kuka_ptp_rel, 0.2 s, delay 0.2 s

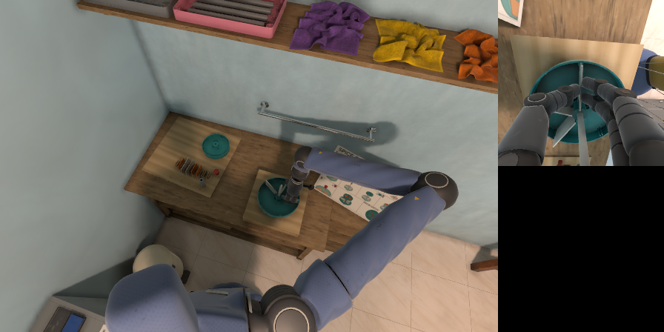R joints 107 63 -127 120 -68 0 -12, 574 -415 132, -7 4 -100, -91 41 8, 0, tips 0 -11 176, 15 10 178, -15 10 178. Torso joints 735. Base. Camera 109 -148 1371, 48 -5 -88, -11 -99 0

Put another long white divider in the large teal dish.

GRIP(7.9)
SET_thumb({thumb_x 0.0, thumb_y -1.3, thumb_z 0.1})
SET_index({index_x 0.0, index_y 2.0, index_z -0.1})
SET_middle({middle_x 0.0, middle_y 2.5, middle_z 0.0})
